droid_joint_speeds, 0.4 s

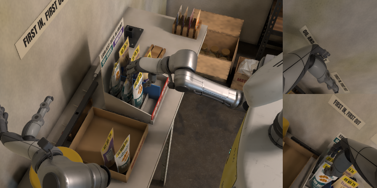R joints -9 26 -2 133 12 -65 18, 512 -367 254, 33 0 -94, 94 1 33, 47, tips 13 19 134, 24 82 135, 7 83 135, -11 83 131. L joints 39 39 -25 137 19 -68 143, 620 92 640, 43 -90 2, -88 -42 24, 104, tips 9 10 133, 25 -112 135, 7 -113 135, -11 -113 131. Torso joints 938. Base. Camera 199 435 1294, 21 -57 -79, -94 -35 0

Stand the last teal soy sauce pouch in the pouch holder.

[0.04, -0.54, -0.67, 0.08, -0.89, -0.22, 0.13, 0.55, 0.000, 0.000, 0.000, 0.000, 0.000, 0.000, 0.000, 0.000, 0.000, 0.000, 0.000, 0.000, 0.00, 0.00, 0.00, 0.00, 0.00, 0.00, 0.00, 0.00, 0.000, 0.000, 0.000, 0.000, 0.000, 0.000, 0.000, 0.000, 0.000, 0.000, 0.000, 0.000, -0.001, 0.000, 0.000, 0.000]
